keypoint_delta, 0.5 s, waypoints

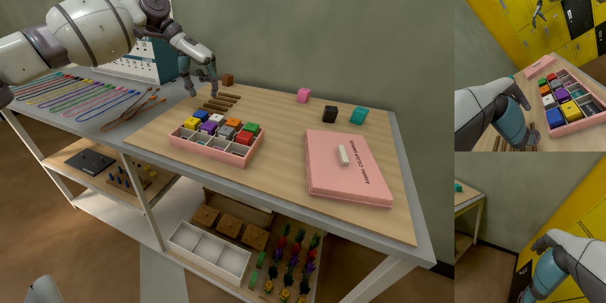R 704 130 -84, 0 100 0, 64 0 77, 119, tips 21 -14 152, 30 130 154, 6 130 155. L -78 267 635, 11 99 -4, -95 12 28, 31, tips 21 -23 153, 21 -93 155, 9 -54 89. Base. Head 40 39. Camera 379, 0 63 78, 100 0 0

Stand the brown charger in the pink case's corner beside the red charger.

R500500500500500500500500500 L549481669487500481494504544t500500500i500500500m500499504 B500500500 E499500
